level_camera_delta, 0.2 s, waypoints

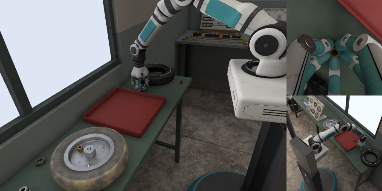R -46 589 1079, 1 100 0, -75 0 66, 14, tips 0 -15 146, 15 -5 145, 9 12 146, -8 12 147, -14 -5 146. Base. Camera 611, -3 51 86, 100 6 0

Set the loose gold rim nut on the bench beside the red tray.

R500500500500500500499t500499500i501500500m500501500r500501500l499500500
